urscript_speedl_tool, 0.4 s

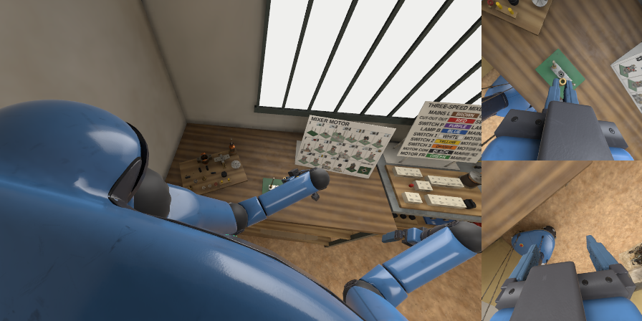R 592 720 76, 0 100 0, 87 0 -50, 94. L 213 747 355, -24 89 39, 85 0 52, 12. Base. Head 30 58. Camera 922, 0 85 53, 100 0 0

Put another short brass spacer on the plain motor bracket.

speedl(in_tool([0.000, 0.000, 0.000, 0.00, 0.00, 0.00]), a=5) # right
rq_move(0) # right
speedl(in_tool([-0.013, 0.066, 0.010, -0.16, 0.41, 0.25]), a=5) # left
rq_move(254) # left
set_base([0.000, 0.000, 0.000])
set_head([0.00, 0.00])
